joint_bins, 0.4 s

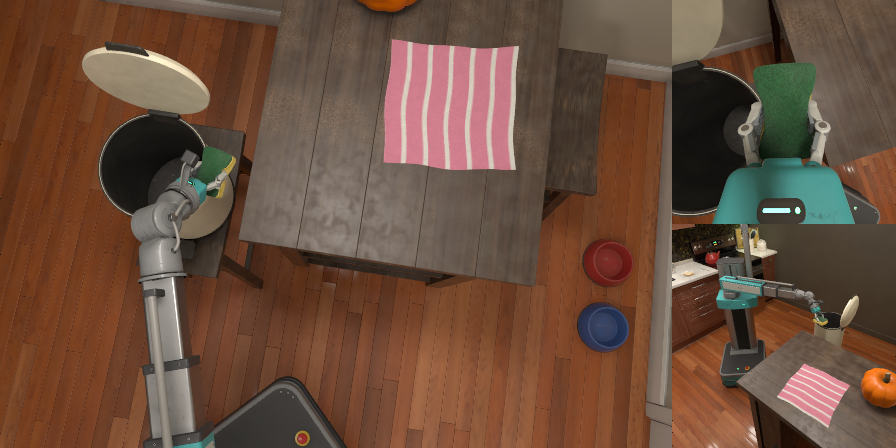R joints -63 98 124 -33 -52 -137, 493 696 112, 65 35 -67, 51 -86 4, 43. Torso joints 656. Camera 536 304 1203, 9 13 -99, 81 -59 0

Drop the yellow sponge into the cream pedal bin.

111 141 140 152 125 104 149 128
